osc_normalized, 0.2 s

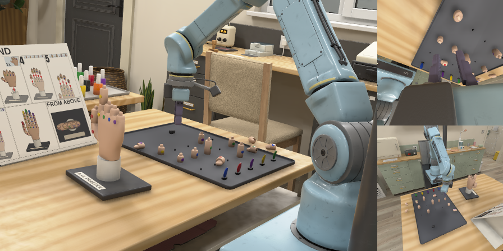R 559 -96 117, -7 4 -100, 71 -70 -8, 28. Base. Camera -269 901 466, 60 -75 -27, -76 -64 10

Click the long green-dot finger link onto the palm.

[-0.071, -0.254, -0.099, -0.015, -0.058, 0.388, 0.22, 0.000, 0.000, 0.000]
